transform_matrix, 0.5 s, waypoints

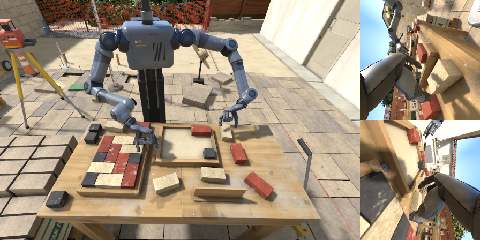R 590 -96 95, 65 2 -76, 12 99 12, 50, tips 17 1 123, 28 92 125, 6 44 75, -13 40 66. L 517 393 86, 64 -25 -73, 24 96 -11, 50, tips 17 -1 123, 28 -91 125, 6 -44 75, -13 -40 67. Base. Camera 1111 -86 759, -70 21 -68, 24 97 4
right matrix: -0.754 0.116 0.647 0.590 0.165 0.986 0.016 -0.096 -0.636 0.119 -0.763 0.095; gripper: 0.050; thumb: 0.017 0.001 0.123; index: 0.028 0.092 0.125; middle: 0.006 0.044 0.075; ring: -0.013 0.040 0.066
left matrix: -0.727 0.244 0.642 0.517 0.106 0.963 -0.246 0.393 -0.678 -0.111 -0.726 0.086; gripper: 0.050; thumb: 0.017 -0.001 0.123; index: 0.028 -0.091 0.125; middle: 0.006 -0.044 0.075; ring: -0.013 -0.040 0.067
base: 0.000 0.000 0.000

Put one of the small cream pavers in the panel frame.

right matrix: -0.530 0.669 0.520 0.634 0.578 0.734 -0.356 -0.227 -0.621 0.111 -0.776 0.094; ring: -0.013 0.040 0.067
left matrix: -0.726 0.241 0.644 0.518 0.105 0.964 -0.243 0.393 -0.679 -0.109 -0.726 0.087; thumb: 0.016 0.000 0.123; index: 0.028 -0.092 0.125; ring: -0.013 -0.041 0.065
